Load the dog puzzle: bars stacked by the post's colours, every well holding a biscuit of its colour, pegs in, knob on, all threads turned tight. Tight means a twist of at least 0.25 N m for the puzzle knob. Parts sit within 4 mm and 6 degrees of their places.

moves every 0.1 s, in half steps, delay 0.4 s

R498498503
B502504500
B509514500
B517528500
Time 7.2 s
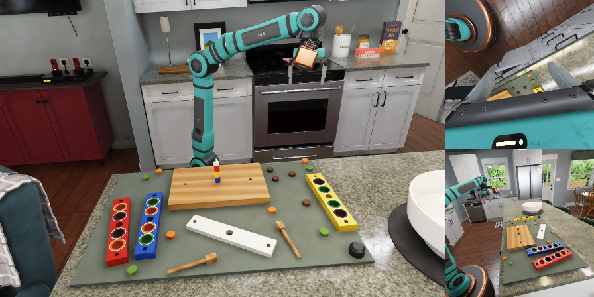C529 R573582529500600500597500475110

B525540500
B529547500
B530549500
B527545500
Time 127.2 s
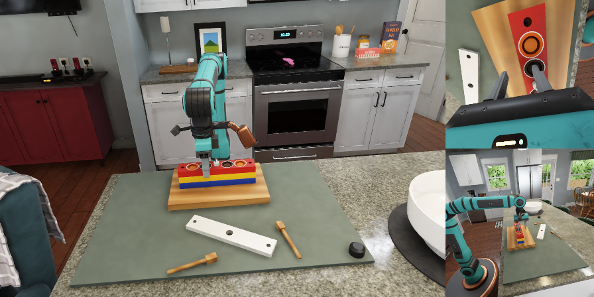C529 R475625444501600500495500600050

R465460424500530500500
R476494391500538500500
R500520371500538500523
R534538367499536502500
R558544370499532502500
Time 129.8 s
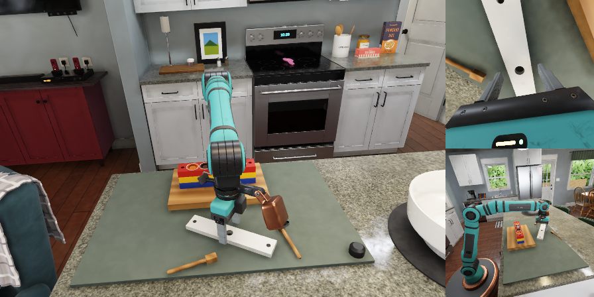C529 R492646396500600499544501590073

R498496503
hold
hold
R499496502500500500495
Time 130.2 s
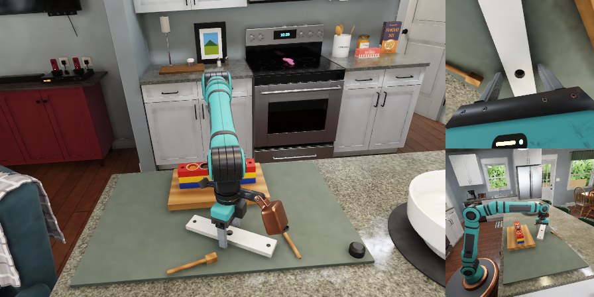C529 R492647396500600500544500590056

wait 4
R498494503
hold
hold
R498470503500496500500
R497446508500492500500
R495414525500484500500
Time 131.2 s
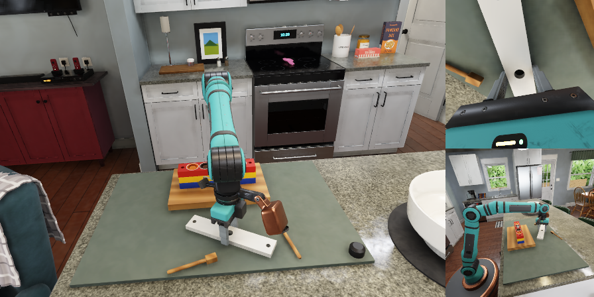C529 R492647396500600500544500590051

R492398550500476500500
R489396580500472500500
R484404603500472500500
R481416623500472500500
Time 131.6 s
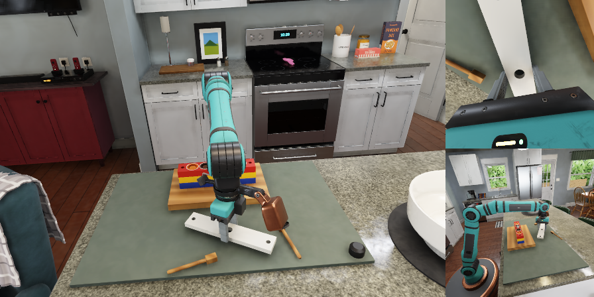C529 R492642396500600500541500591051

R478428633501474498500
R477434638501472498500
R476438639501472498500
R478438641500472500500
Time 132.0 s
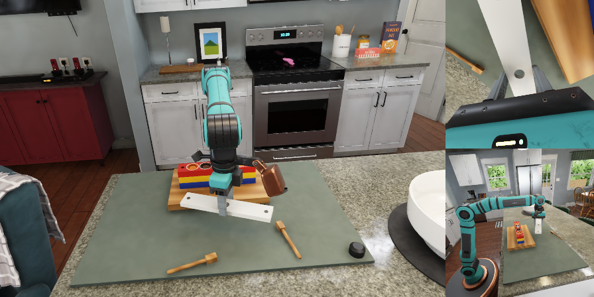C529 R490627410500600499527501596051

R478440641500472500500
R480448634502472501500
R481464623502474501500
R485492592502478501500
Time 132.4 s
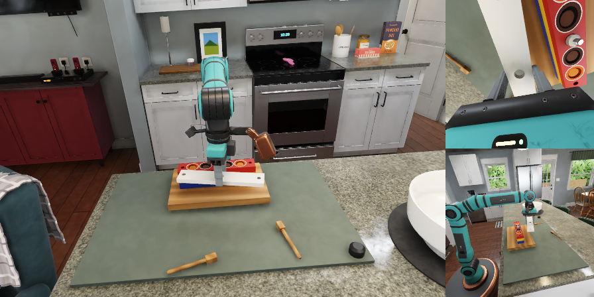C529 R486618430500600500513500599051

R492516558500484500500
R497526529
R498522513
R498510506500498500500
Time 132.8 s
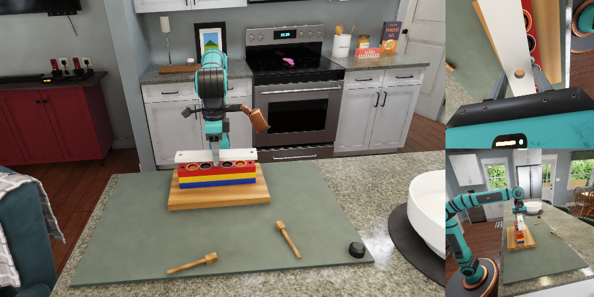C529 R483612449500600499499501600051

hold
hold
hold
hold
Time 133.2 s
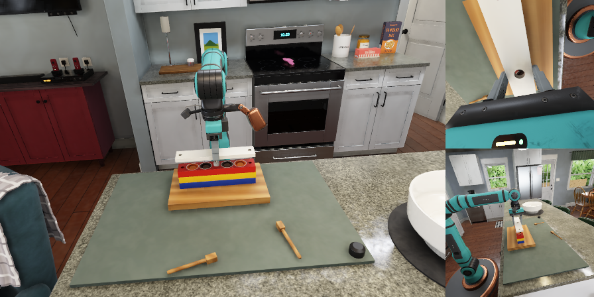C529 R483615452500600500495500600051

hold
hold
R501498503
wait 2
R503510502
R503524502
R503532502
R502532501
R501530503
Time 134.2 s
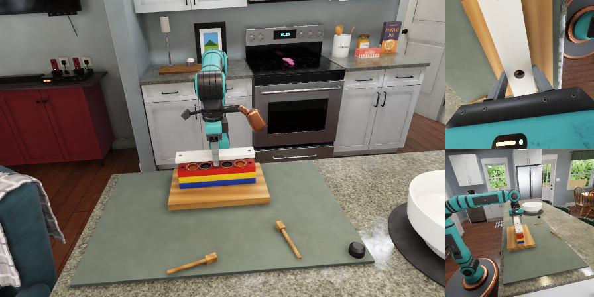C529 R483616452500600500494500600051

R501526503
R501518503
hold
hold
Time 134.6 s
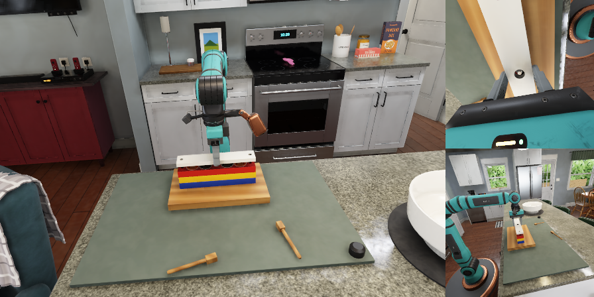C529 R483621452500600500494500600051

hold
hold
R499498502500500500516
hold
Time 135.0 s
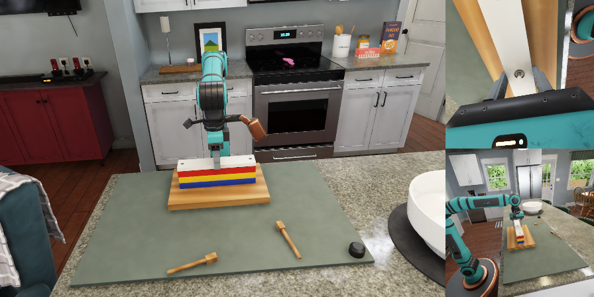C529 R484624452500600500494500600051

hold
R501498503
R501484503
R501458503
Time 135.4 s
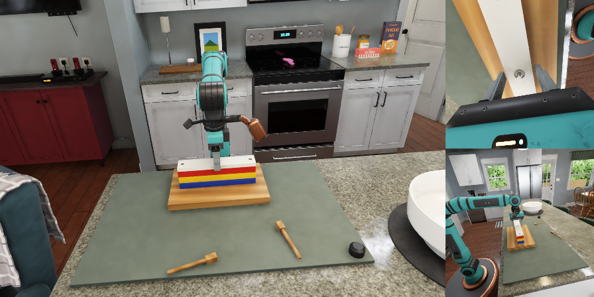C529 R483624452500600500494500600067

R499434484499496504500
R496420453498490513500
R493436415497486518500
R493468383496486519500
R493504363497488518468
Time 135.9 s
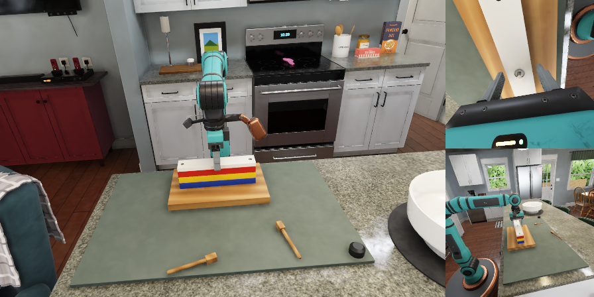C529 R484621453500600500494500600067

R492528353497488518500
R492540351497488518500
R492546351496486517500
R494546350496488517500
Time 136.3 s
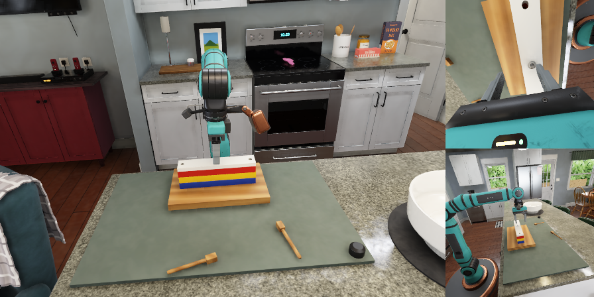C529 R483612440492600498488501599067

R493548349496488517500
R493548349496488517500
R492548351495486518500
R493550356496486517500
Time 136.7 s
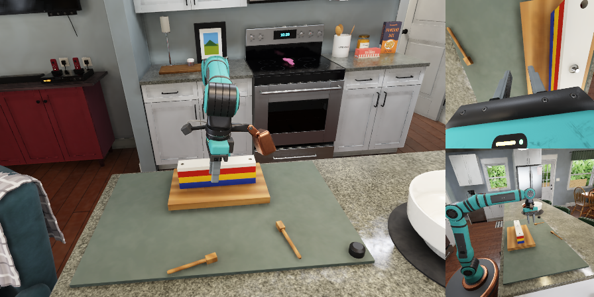C529 R482618417483599497482500598035

R493552366496488517500
R493556391495490514500
R495558423495492511500
R496548461497494508500
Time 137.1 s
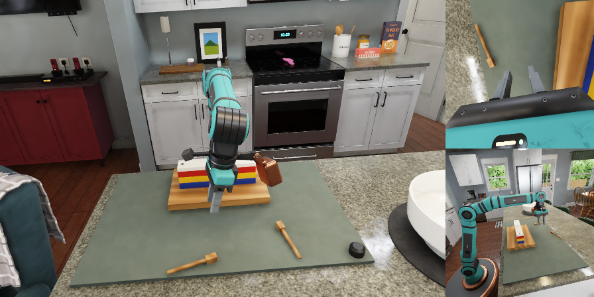C529 R481626394475597494475500597035

R497530483
hold
hold
hold
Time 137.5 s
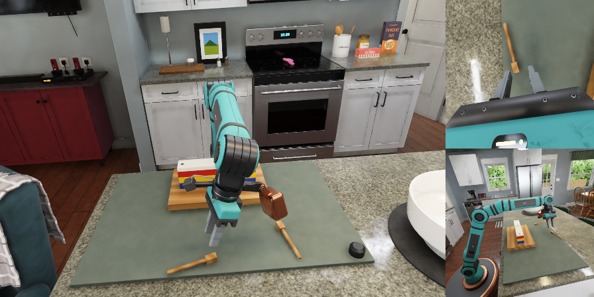C529 R480635377469594491470500595035

hold
hold
R499516502
R499536502
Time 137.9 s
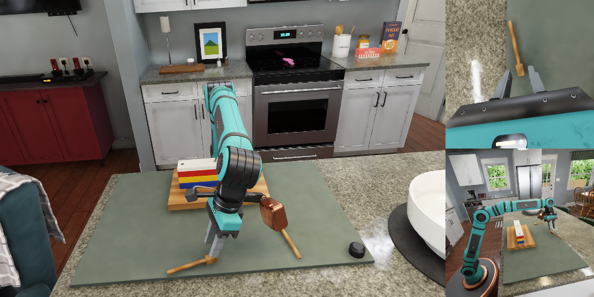C529 R480638376467594490469500595035

R499548502
R499548502
R499532502
hold
hold
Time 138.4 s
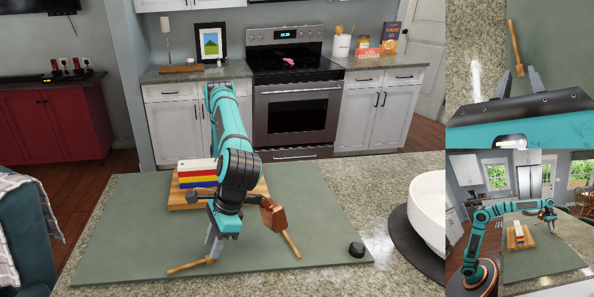C529 R480641376467594490469500595035

R499500502500500500478
hold
hold
hold
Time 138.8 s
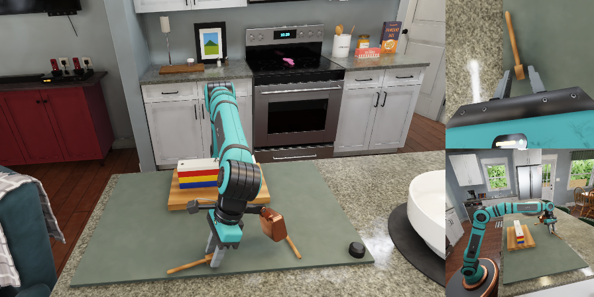C529 R480646375467594490469500595035

hold
R499498504498500499495
hold
hold
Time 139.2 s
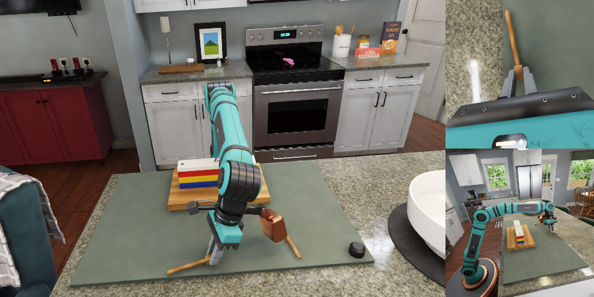C529 R480647375467594490469499595016

R499498502
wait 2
R499474502498502496500
R499448504496508492500
R497420518485520480500
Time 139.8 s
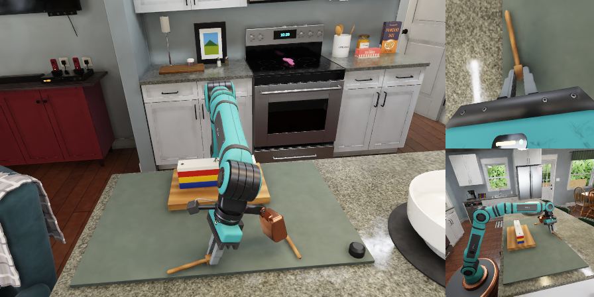C529 R480647376467594489469500595016

R493404534477534467500
R487398561468544456500
R478396584465550449500
R472400600462552447500
R469402608463554445500
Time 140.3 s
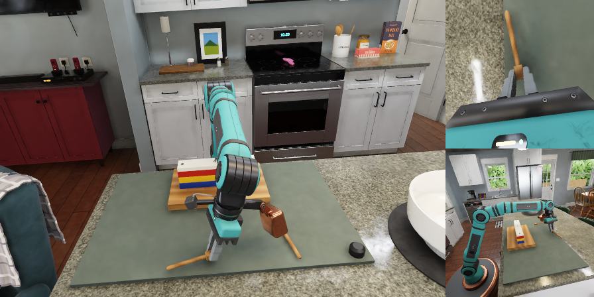C529 R480640376472595488475505597016

R470406610461554444500
R468406609463554445500
R465406614465550449500
R462404617467548453500
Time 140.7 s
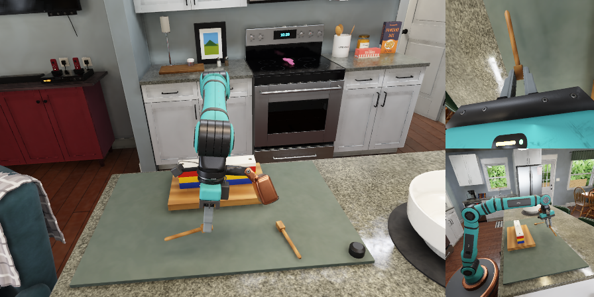C529 R477625388492596475504526597016

R460404621469544457500
R461404624469544457500
R459406622468546456500
R459410622465550452500
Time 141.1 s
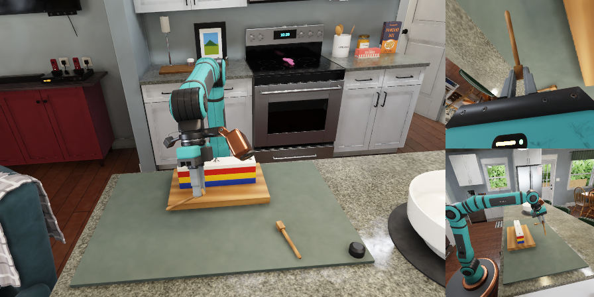C529 R472611404510589456539537584016

R460418614465554449500
R463430603463554448500
R467446586462556447500
R469462576462554447500
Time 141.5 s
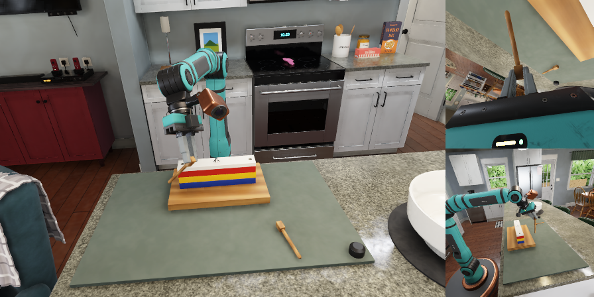C529 R466597423517577439566537566016

R468484578462552449500
R469502580467548453500
R473522567475540463500
R482532543482530473500
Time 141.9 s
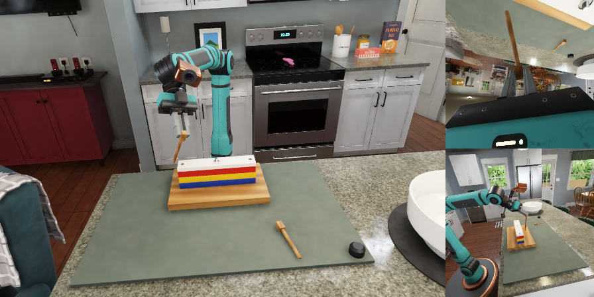C529 R460586438517559421590524537016

R491530520
R497522508
hold
R501504503498500499500
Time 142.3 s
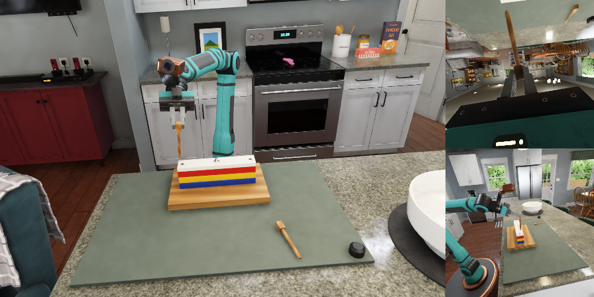C529 R456587449508541409599505511016

hold
hold
hold
hold
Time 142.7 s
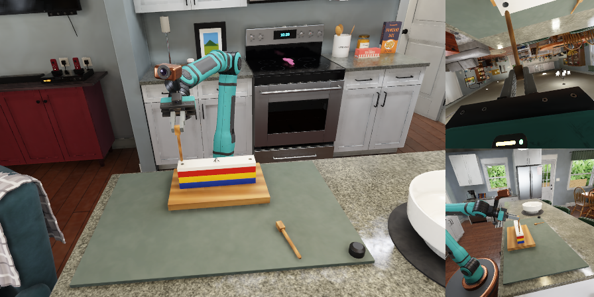C529 R455590450505538408600501506016

R501508503
R501518503
R501526503
R501530503
R501534503
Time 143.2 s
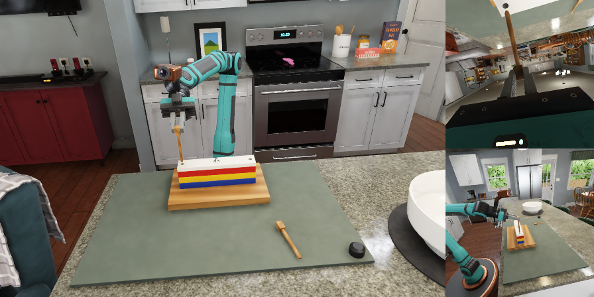C529 R455591450505538408600500506016

R501540503
R501546503
R501546503
R499548502
